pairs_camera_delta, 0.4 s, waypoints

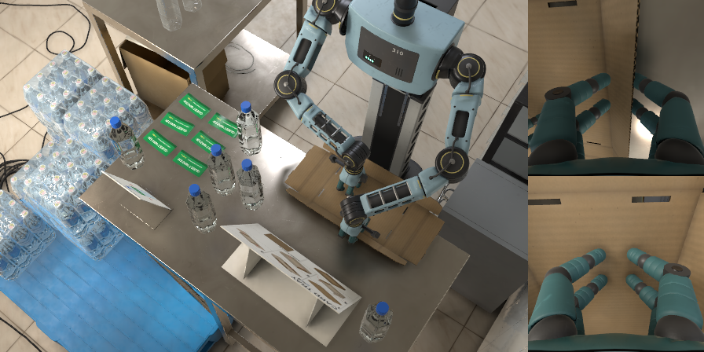R 297 36 2030, 5 47 88, 61 -72 35, 24, tips 18 -19 131, 19 21 131, -19 21 131, -19 -19 131. L 296 177 1929, 16 35 92, -61 77 -19, 19, tips 19 21 131, 19 -14 129, -19 -15 129, -19 22 130. Base. Camera 1840, -5 -47 -88

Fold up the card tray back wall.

R: position x=+0 y=+4 z=+7 rotation rx=-0.3 ry=+0.0 rz=+0.5 grip=+4 thumb thumb_x=+1 thumb_y=-4 thumb_z=+1 index index_x=+0 index_y=+2 index_z=+1 middle middle_x=+0 middle_y=+4 middle_z=+1 ring ring_x=+0 ring_y=-3 ring_z=+1 | L: position x=+9 y=-21 z=-7 rotation rx=+3.2 ry=+2.2 rz=-1.2 grip=+1 thumb thumb_x=+0 thumb_y=-2 thumb_z=+0 index index_x=+0 index_y=+0 index_z=+1 middle middle_x=+0 middle_y=+0 middle_z=+0 ring ring_x=+0 ring_y=-4 ring_z=-1
